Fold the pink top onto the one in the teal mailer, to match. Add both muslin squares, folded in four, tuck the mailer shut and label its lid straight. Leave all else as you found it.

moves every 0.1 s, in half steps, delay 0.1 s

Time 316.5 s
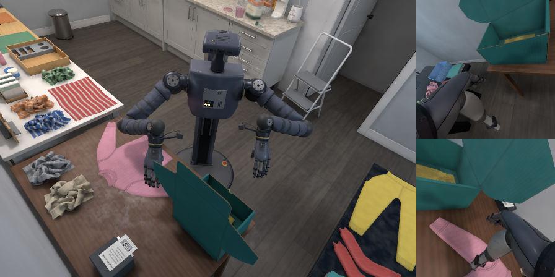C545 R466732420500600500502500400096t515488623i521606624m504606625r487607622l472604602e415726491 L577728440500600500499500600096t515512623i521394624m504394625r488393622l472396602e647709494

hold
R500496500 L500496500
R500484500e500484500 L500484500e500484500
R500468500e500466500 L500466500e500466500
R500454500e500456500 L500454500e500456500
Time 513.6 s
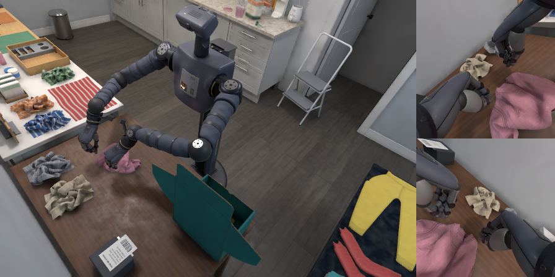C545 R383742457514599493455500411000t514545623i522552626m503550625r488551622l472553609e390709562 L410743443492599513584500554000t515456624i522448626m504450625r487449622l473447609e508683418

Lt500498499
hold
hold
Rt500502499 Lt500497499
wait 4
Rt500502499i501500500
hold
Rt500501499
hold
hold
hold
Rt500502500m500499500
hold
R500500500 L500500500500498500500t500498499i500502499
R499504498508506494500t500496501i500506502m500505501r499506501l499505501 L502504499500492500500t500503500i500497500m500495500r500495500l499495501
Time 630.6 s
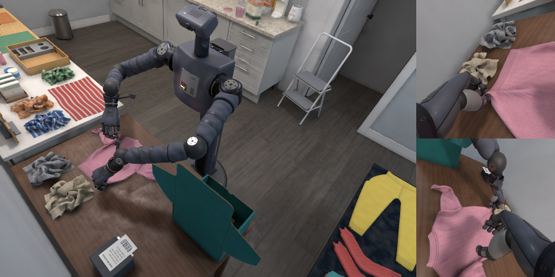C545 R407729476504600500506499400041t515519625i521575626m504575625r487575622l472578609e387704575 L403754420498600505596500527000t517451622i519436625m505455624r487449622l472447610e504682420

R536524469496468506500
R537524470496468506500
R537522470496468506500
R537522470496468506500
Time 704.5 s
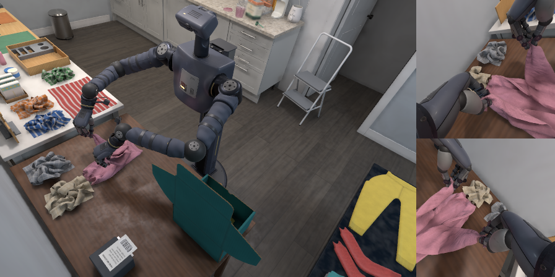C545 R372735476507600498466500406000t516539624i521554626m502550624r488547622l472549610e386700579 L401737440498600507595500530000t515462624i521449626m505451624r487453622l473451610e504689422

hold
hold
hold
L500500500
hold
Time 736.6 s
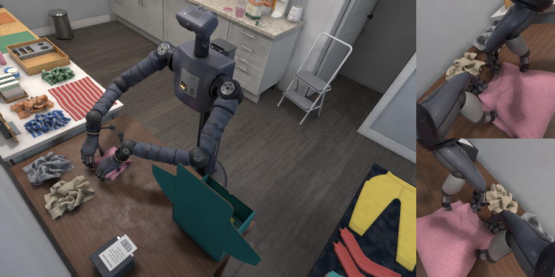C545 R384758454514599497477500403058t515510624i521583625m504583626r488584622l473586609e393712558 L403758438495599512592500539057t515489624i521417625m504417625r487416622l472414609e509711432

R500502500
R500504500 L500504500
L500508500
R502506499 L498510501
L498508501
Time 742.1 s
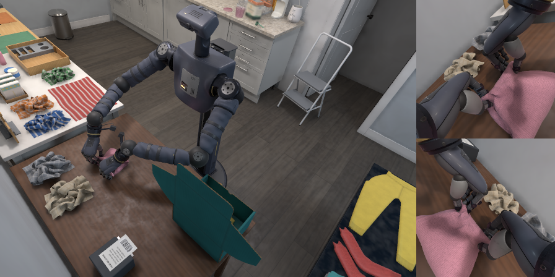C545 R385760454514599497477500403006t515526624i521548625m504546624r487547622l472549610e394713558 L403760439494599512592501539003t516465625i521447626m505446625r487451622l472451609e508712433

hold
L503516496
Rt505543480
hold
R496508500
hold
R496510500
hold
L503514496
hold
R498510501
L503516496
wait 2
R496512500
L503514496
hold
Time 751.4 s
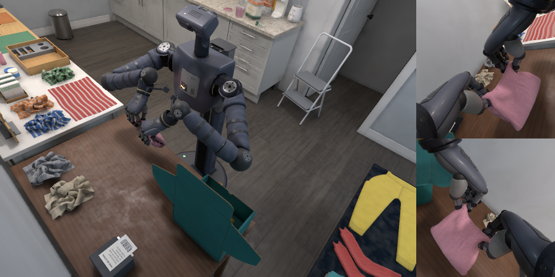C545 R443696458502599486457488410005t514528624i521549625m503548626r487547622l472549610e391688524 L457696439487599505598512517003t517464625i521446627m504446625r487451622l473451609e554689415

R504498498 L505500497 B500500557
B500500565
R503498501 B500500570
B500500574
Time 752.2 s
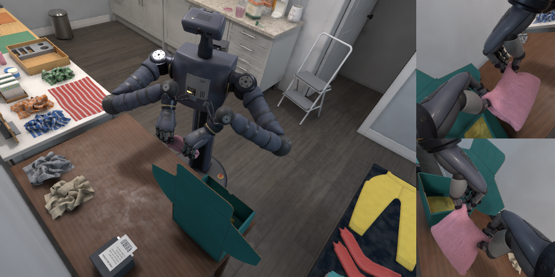C545 R483696437507599488497488401005t516529624i521550626m503548626r487547622l472549610e409688477 L504696426485599500583513554003t516464625i522446627m504446625r487451622l473451609e602689443

B500500552
B500500541
R496500502 L496498502 B500500528
B500500514
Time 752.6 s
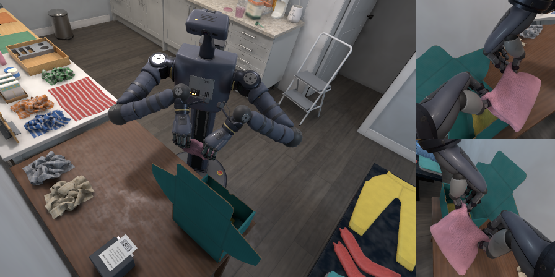C545 R497696435508599489509488401005t516529624i521550626m503548626r487547622l472549610e418688464 L519696426485599498575513565003t516464625i522446627m504446625r487451622l473451609e614689456

R494498501 L496500500
hold
hold
R501500502
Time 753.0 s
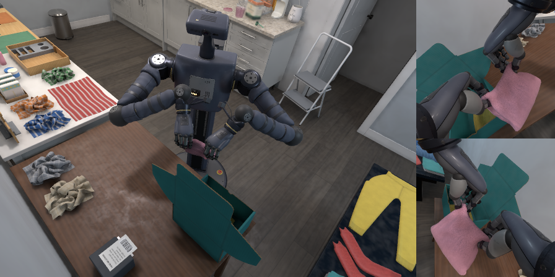C545 R497695435509599489510488401005t516529624i521550626m503548626r487547622l472549610e418688464 L519696426485599498575513565003t516464625i522446627m504446625r487451622l473451609e614689456

hold
hold
hold
hold
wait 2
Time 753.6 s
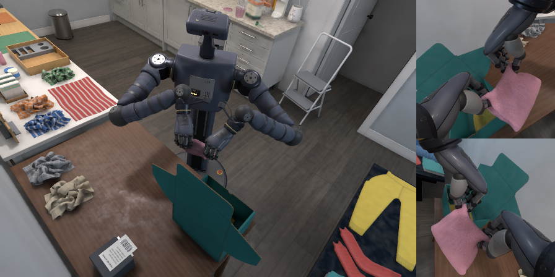C545 R497696435509599489510488401005t516529624i521550626m503548626r487547622l472549610e418688464 L519696426485599498575513565003t516464625i522446627m504446625r487451622l473451609e614689456

R515500468500508500500e509472487 L512500462500508500500
R532502435500514500500e526462476 L525500425500514500500
R540502419500516500500 L534502407500516500500
R543502420500518500500e547470474 L535504406500516500500
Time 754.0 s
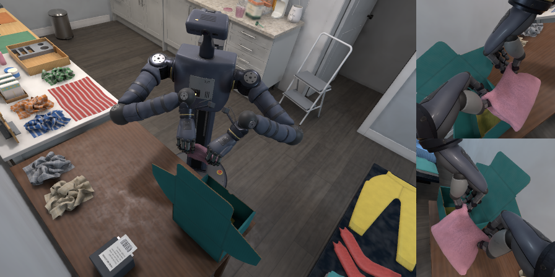C545 R502696424507599489502488401005t516529624i521550626m503548626r487547622l472549610e424683460 L523696413486599499580512559003t516464625i522446627m504446625r487451622l473451609e615688456

R540502424499518498500e537444475 L533502410500518500500
R536502426497518499500e542442477 L530500413497518499500
R535508422497516499500e551468481 L527508412497516499500
R536516421499516498500e562492485 L529516411500516500500
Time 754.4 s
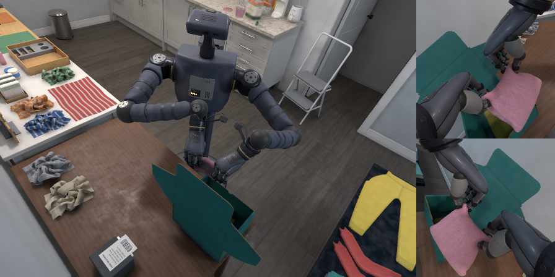C545 R510697407506599487489488401005t516529624i521550626m503548626r487547622l472549610e434673455 L530697394486599501587512548003t516464625i522446627m504446625r487451622l473451609e610687452

R538520420500516500500e565496487 L530520409500516500500
R536522426498516501500e563496491 L528522414497514499500
R523520448497510499500 L519520444497508499500
R510518475 L509518473499504498500
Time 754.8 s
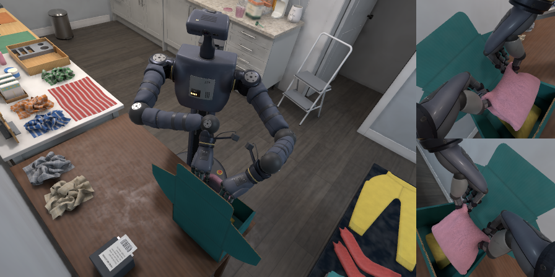C545 R517702392505599487479488403005t515529624i521550626m503548626r487547622l472549610e446673453 L535702377485599503591513539003t516464625i521446627m504446625r487451622l473451609e601686446

R503518487500502500500 L504518487499502498500
R504518489e506492499 L503518487
R507518487500502500500e508488498 L504520485
R504516487e506494499 L505518484500502500500
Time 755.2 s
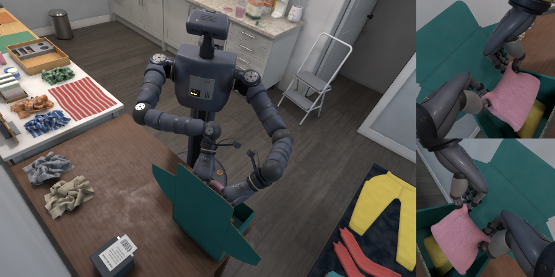C545 R518705389504599487477488403005t515529624i521550626m503548626r487547622l472549610e448672453 L536706374486599502592512538003t516464625i521446627m504446625r487451622l473451609e599686445

R503512492e503500501 L503510492
Re500498500
hold
hold
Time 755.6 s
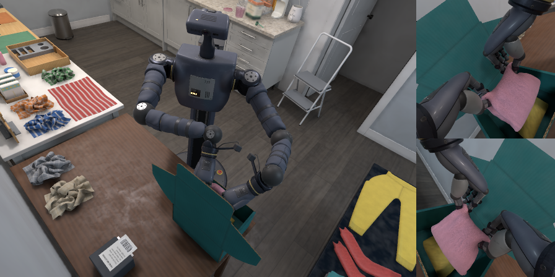C545 R519707388504599487477488403005t515529624i521550626m503548626r487547622l472549610e449672453 L536707373486599503592512537003t516464625i521446627m504446625r487451622l473451609e598687445

L502500499
hold
L500500500
hold
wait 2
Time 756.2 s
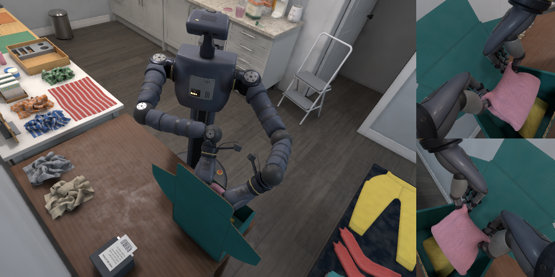C545 R519707388504599487477488403005t515529624i521550626m503548626r487547622l472549610e449672453 L536707372486599503592512537003t516464625i521446627m504446625r487451622l473451609e599687445

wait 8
R501504502499502498500 L500504500
R502526504e496496500 L503526501499502498500
R504552504497504499500e498504501 L505552502497504499500
R506564504496506497500e505522502 L505564502497504499500
R510566506498506496500e509534504 L505566502498504496500
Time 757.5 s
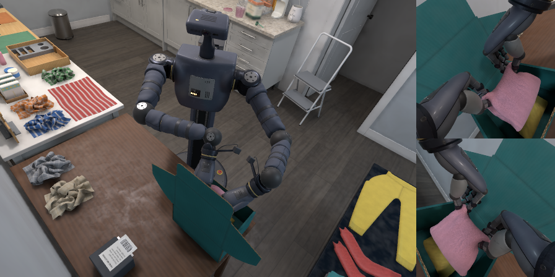C545 R519715388505599485475487404005t515529624i521550626m503548626r487547622l472549610e449674453 L537715373486599502593512535003t516464625i521446627m504446625r487451622l473451609e599691447

R508564507499506498500e510536506 L505566502498504496500
R505560506496504497500e509532504 L505562502496504497500
R504548504496504497500e505532506 L503548501
R504534503e506534508 L503534501499502498500
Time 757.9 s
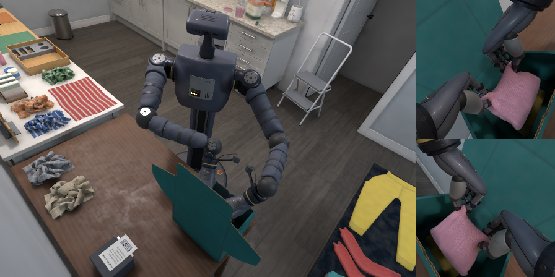C545 R521728389506598483471485405005t515529624i521550626m503548626r487547622l472549610e451681454 L538728373488599500594511532003t516464625i521446627m504446625r487451622l473451609e599696449

R502528504e505526506 L501528502499502498500
R501526502499502498500e500514504 L501526502
R501526502e502514504 L500528500499502498500
R501526502 L500526500
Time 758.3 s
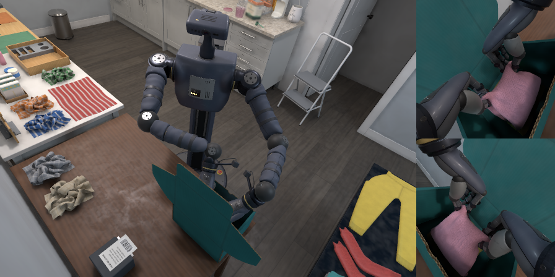C545 R522735389507598482470485406005t515529624i521550626m503548626r487547622l472549610e452686455 L539735373489599500594510531003t516464625i521446627m504446625r487451622l473451609e598698449

R501516502 L500516500
hold
hold
hold
R498500501
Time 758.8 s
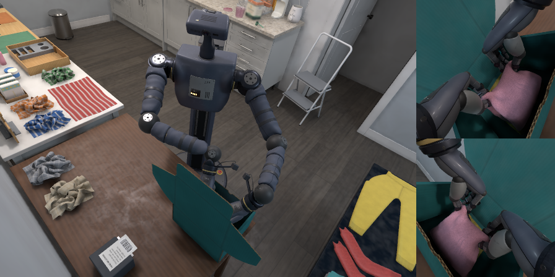C545 R522737390507598482469485406005t515529624i521550626m503548626r487547622l472549610e452687455 L539738373490599500595510531003t516464625i521446627m504446625r487451622l473451609e598699450

R497506499 L499504498498500501500
R493518495496500502500 L495516494496500502500
R489528492496500504500 L489528492496500504500
R487532491496500504500 L489532492496500504500
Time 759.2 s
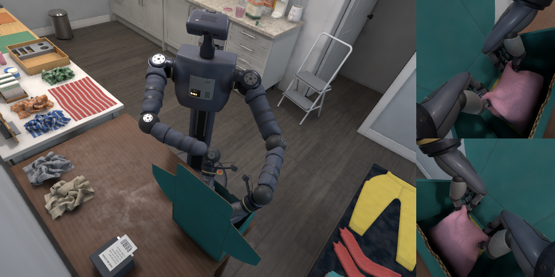C545 R521740389506598481470483406005t515529624i521550626m503548626r487547622l472549610e452688456 L538740372488599498595512531003t516464625i521446627m504446625r487451622l473451609e597699450

R487530491496500504500 L491530491496500504500
R489524492496500504500 L492522493496500504500
R493518495497500504500e504518507 L493518495495500503500
R493518495497500504500e504520507 L493518495495498503500
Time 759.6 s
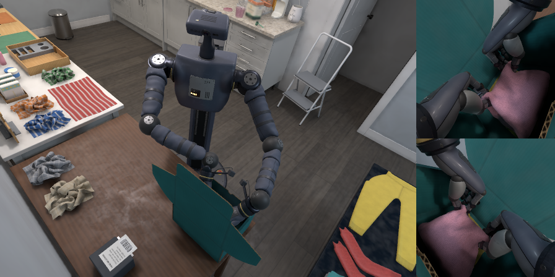C545 R518746387503597478471479407005t515529624i521550626m503548626r487547622l472549610e453692457 L535746370485599495594516530003t516464625i521446627m504446625r487451622l473451609e594703450

R492518493498500505500e505520509 L493518495496498504500
R492518493496498506500e504512504 L492518493
R494514496m502486492 L495514494496500502500
L496508497
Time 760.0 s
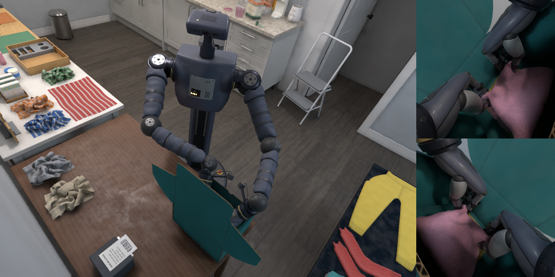C545 R517750385499597476472477407005t515529624i521550626m503548626r487547622l472549610e453695458 L534750369483598493593519531003t516464625i521446627m504446625r487451622l473451609e592704451

R498502501
hold
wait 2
Rt504534486i498481491m500492495r499505501l499504501 Lt503464481i498521490m500505496r500497500l498495501
Rt501512496i500503499m499511499r499518502l497517502 Lt500490495i499499499m500490500r499485501l497483502
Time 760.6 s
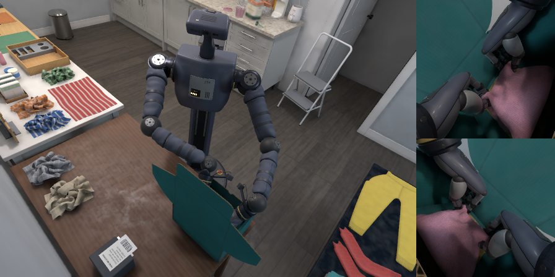C545 R516750385499597476472477407005t515530624i521551626m504549626r487548622l472550610e453695458 L534750369482598492593519530003t516463625i521446627m504445625r487451622l472450609e592705451

Rt500489501i500525501m500525500r499528502l500530500 Lt499517500i500481500m500480501r499475501l499471501
Rt500481501i500528499m500525500r501524499 Lt499527500i500477499m500477501r500476500l502471499
Rt500477501i499525497m502519498 Lt499530500i500479498m500481500r502486499l502483498
Ri500513498m501512499r501509498l502508499 Lt500515499i500487498m500491499r502490498l502492498
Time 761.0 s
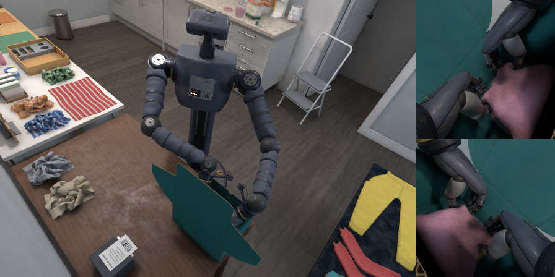C545 R516750385499597476472477407041t515519624i521575626m503573626r487575623l471578610e453695458 L534750369482598492593519530040t515480625i521426627m504424626r486426623l472421610e592705451

Rt500492500i500503500l501505499 Lt500503500i500495499m500497500
Rt501496500 Lr500495499
R500500500t501498500
Rt501500500i500499500
Rt500501500
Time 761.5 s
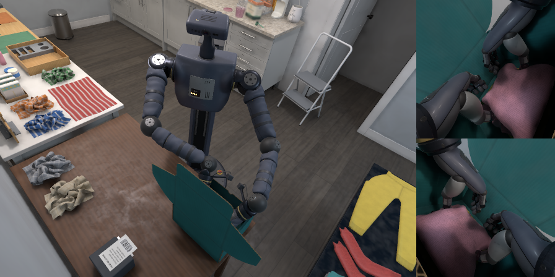C545 R516750385499597476472477407057t515509624i521581625m504582625r487581622l472584609e453695458 L534750369482598492593519530055t515488624i521418625m504418625r488418621l473416609e592705451

Rt500502500m500499500
Rt500503500
hold
Rt500503500
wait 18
R500486500501500502500 L503486501504500503500
R500472500502498504500 L504472500504498504500
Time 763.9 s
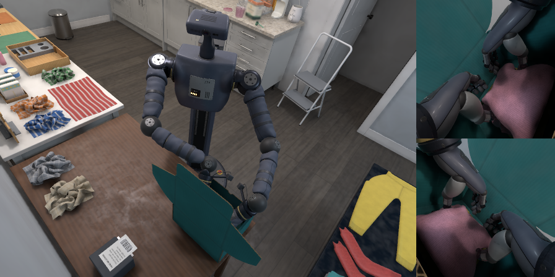C545 R516750385499597476472477407054t515512624i521581625m504581625r487581622l472584609e453695458 L534750369482598492593519530054t515488624i521418625m504418625r488418621l473416609e592705451

R501466502504498504500 L506466499504498504500
R501464502504498504500 L505466502506498504500
R502458508504496500500 L509458504507498501500
R505452513506498495500 L513450507507498496500
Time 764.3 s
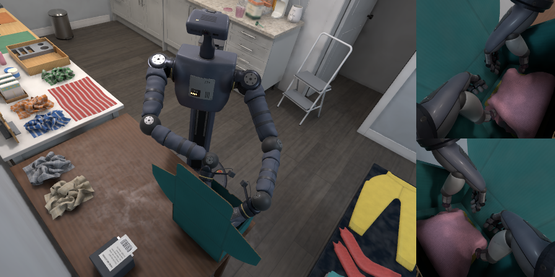C545 R517743386497598479474478406054t515512624i521581625m504581625r487582622l472584609e453692457 L535743369479598496592521533054t515488624i521418625m504418625r488418621l473416609e593703450

R504448516508498494500e485474492 L513448509506498495500
R505448515506498495500e485470492 L513450509506498495500
R504456512506498495500 L513456509508498494500
R503466510508498494500 L512466505508498494500
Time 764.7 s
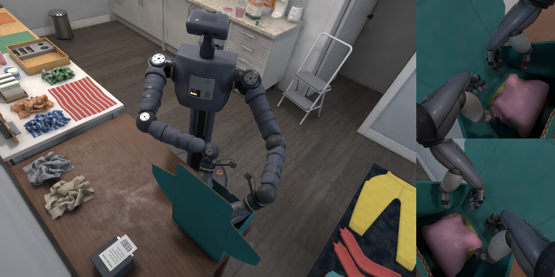C545 R518731389502599484475485404054t515512624i521581625m504581625r487582622l472584609e449685455 L539731371484599501592515536054t515488624i521418625m504418625r488418621l473416609e598697449

R501470511508500494500 L509468504506500495500
R503470510506500495500 L509470504506500495500
R504468512506498495500 L510468506507500492500
R503470510506498495500 L510472506508498494500
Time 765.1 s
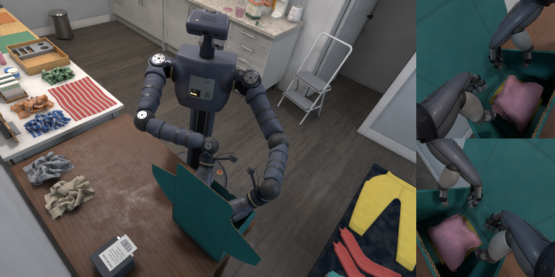C545 R519724392507599489475491403054t515512624i521581625m504581625r487582622l472584609e447683455 L541724372489599506593508536054t515488624i521418625m504418625r488418621l473416609e598693447

R501484506504500496500 L506482504
L503494501502500499500
R500500500
hold
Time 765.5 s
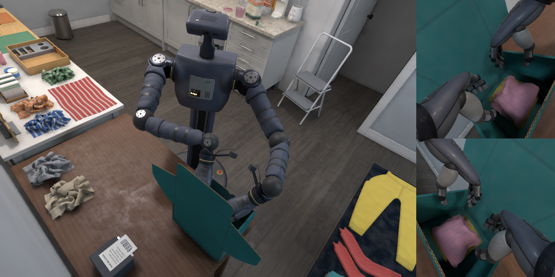C545 R519722392509599491475493403054t515512624i521581625m504581625r487582622l472584609e447682455 L542722373490599508593506537054t515488624i521418625m504418625r488418621l473416609e598691447

hold
hold
R491466518499494503500 L490498512497490495500t500508500i500492500m500492500r500492500l500493500
R483434538496486506500 L482496522493478490500t500517500i500484501m500484500r500483500l499486497e534502519
R471426557496482504500 L478496531495474491500t500523499i500480500m500477500r500479500l499483493
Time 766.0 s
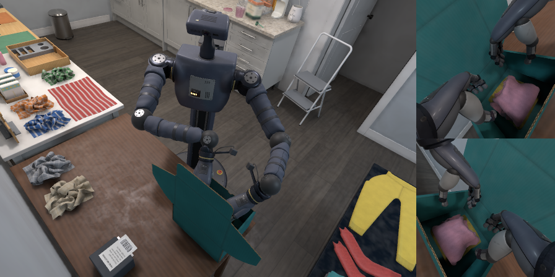C545 R518717395508599491478493403054t515512624i521581625m504581625r487582622l472584609e445681454 L541722374492599506591504542063t515492625i521414625m504414626r488413621l473411609e599692447

R463436573497482504500e434472507 L474498538499474494500r500486500l500490495
R459442574499482503500e431474510 L472502534500472496500i500492498r500493500l500493496
R459446574501482502500e439478513 L475504531500472496500r500496500l499494497
R459458574501482502500e441484516 L480514528501476497500
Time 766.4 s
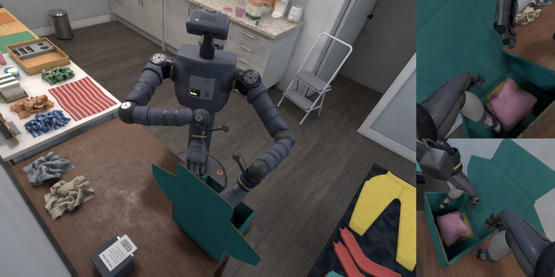C545 R510703410507599489492490401054t515512624i521581625m504581625r487582622l472584609e432675456 L535722381496600504580501560096t515512623i521396625m504394626r488395622l473400605e606693451

R460470576501482502500e438490520 L483520524500480500500
R460476576500480500500 L485522523500482500500
R464478570502482499500 L486520521500484500500
R477488543503490501500 L490512512500490500500
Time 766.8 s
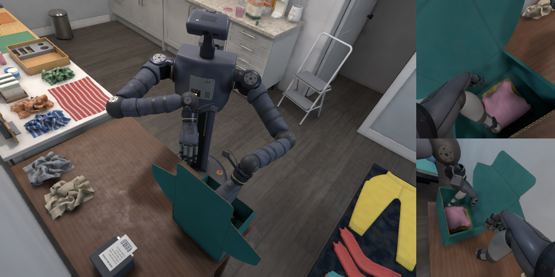C545 R502697426508599489506489401054t515512624i521581625m504581625r487582622l472584609e419673460 L532726387497600503570500571096t515512623i521397625m504394626r488393622l472395602e608696454

R492498515
hold
hold
L500500500
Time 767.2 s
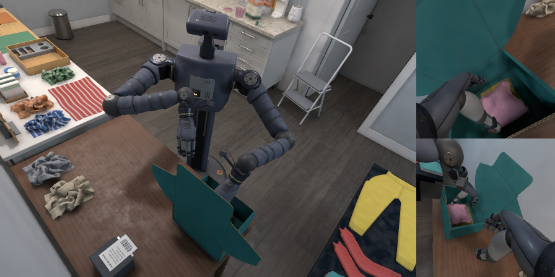C545 R500696430507599490509490401054t515512624i521581625m504581625r487582622l472584609e415673462 L531727387496600503568500573096t515512623i521397625m504394626r488393622l472395602e608697455

hold
R498498501
R500498500
hold
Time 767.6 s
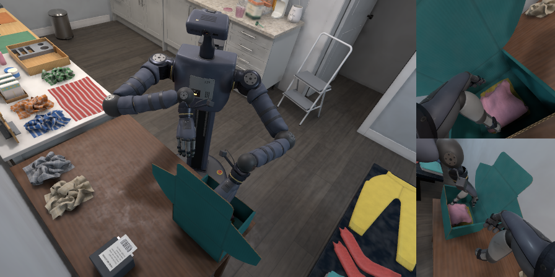C545 R499696430507599491509490401054t515512624i521581625m504581625r487582622l472584609e415673462 L531727387496600503568500573096t515512623i521397625m504394626r488393622l472395602e608697455

hold
L499500503
hold
L500500500t519510496
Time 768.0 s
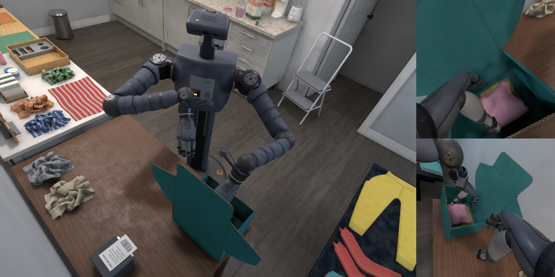C545 R499696430507599491509490401054t515512624i521581625m504581625r487582622l472584609e415673462 L531727388496600503568500573096t515512623i521397625m504394626r488393622l472395602e608697455

Lt518517492
Lt518515492
Lt519509492
Lt519503494
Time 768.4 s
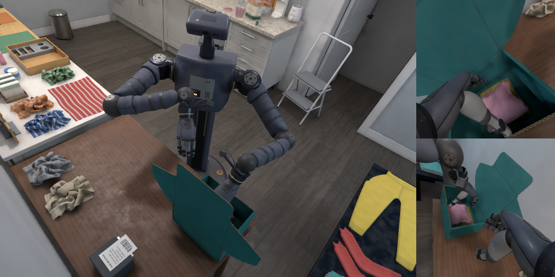C545 R500696430507599491509490401054t515512624i521581625m504581625r487582622l472584609e415673462 L531727387496600503568500573096t539526616i521397625m504394626r488393622l472395602e608697455

Lt519503493
Lt518503491
Lt518503489
Lt518501489
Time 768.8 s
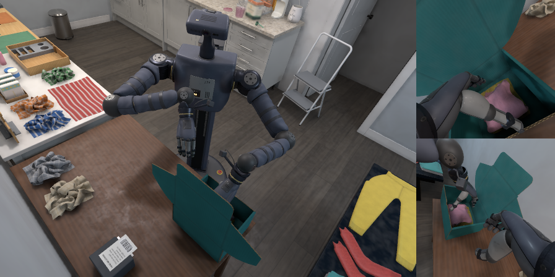C545 R500696430507599491509490401054t515512624i521581625m504581625r487582622l472584609e415673462 L531727387496600503568500573096t561526609i521397625m504394626r488393622l472395602e608697455

Lt516499490
Lt513498492
Lt514497490
Lt514496488
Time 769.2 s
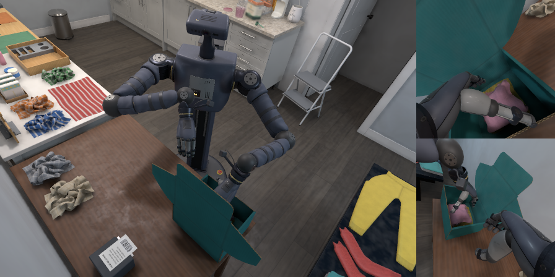C545 R500696430507599491509490401054t515512624i521581625m504581625r487582622l472584609e415673462 L531727387496600503568500573096t581524597i521397625m504394626r488393622l472395602e608697455

Lt513489494
Lt513485493
Lt510487494
Lt512490488
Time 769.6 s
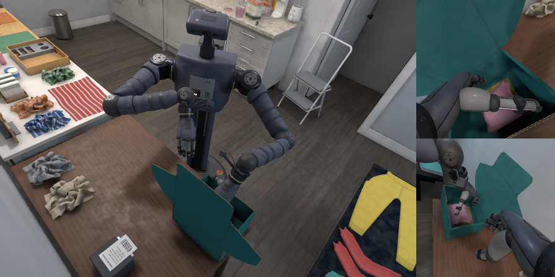C545 R500696430507599491509490401054t515512624i521581625m504581625r487582622l472584609e415673462 L531727387496600503568500573096t600509585i521396625m504394626r488393622l472395602e608697455

Lt510493488
Lt509493487
Lt509492485
Lt508493486
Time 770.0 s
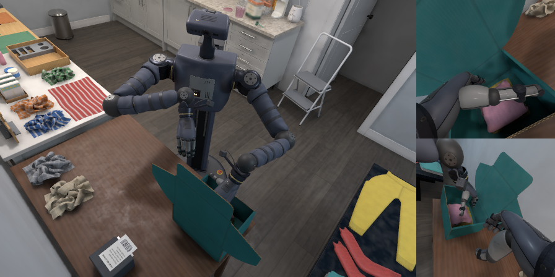C545 R500696430507599491509490401054t515512624i521581625m504581625r487582622l472584609e415673462 L531727387496600503568500573089t613499569i521396625m504394626r488393622l472395602e608697455

hold
hold
L500524496503498501500
L501548493l501500500
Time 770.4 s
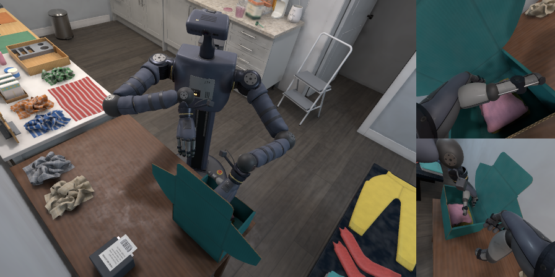C545 R500696430507599491509490401054t515512624i521581625m504581625r487582622l472584609e415673462 L531727387496600503568500573085t618495560i521396625m504394626r488393622l471396602e608697455

L500560491504498503500
L500558491502498504500
L498558492502498504500
L500554491
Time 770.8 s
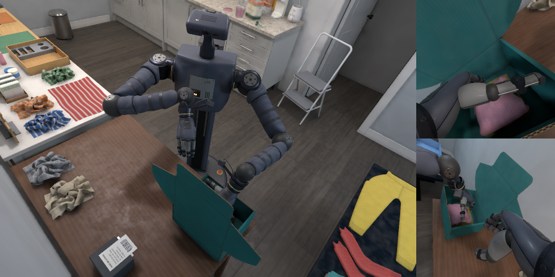C545 R500696430507599491509490401054t515512624i521581625m504581625r487582622l472584609e415673462 L531740385494600506567500574085t618495560i521396625m504394626r488393622l471396602e606701456

L502544495501498502500
L503532501
L502528504
L503526505
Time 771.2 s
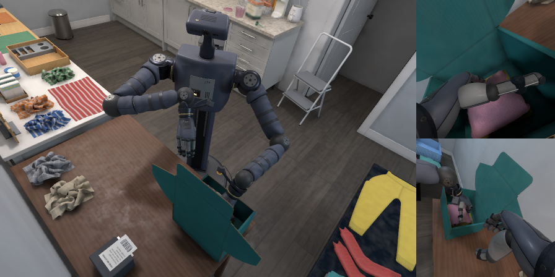C545 R500696430507599491509490401054t515512624i521581625m504581625r487582622l472584609e415673462 L531750385493600506566500575085t618495560i521396625m504394626r488393622l471396602e605705458

L502526504
L504526503
L501516502
R500500500
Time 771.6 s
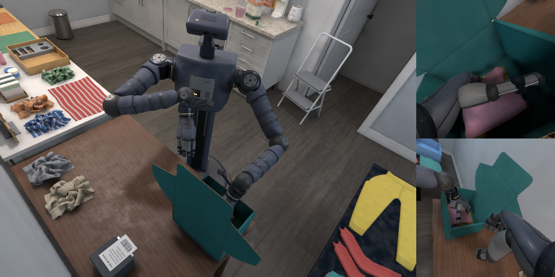C545 R500696430507599490509490401054t515512624i521581625m504581625r487582622l472584609e415673462 L532753385492600505566501575085t618495560i521396625m504394625r488393622l471396602e605707459

hold
hold
L499510498
L496512496504500496500
